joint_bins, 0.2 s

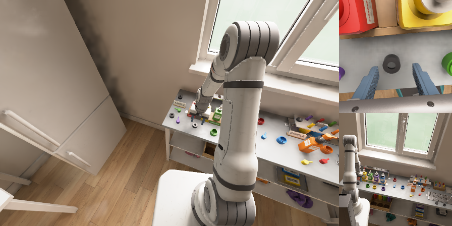R joints -6 35 122 -1 23 21, 495 42 55, 0 -1 -100, -25 -97 1, 54. Torso joints 526. Base. Camera -1 160 750, 61 7 -79, 12 -99 0

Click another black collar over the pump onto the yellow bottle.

125 132 127 128 124 132 126 128 128 128 128
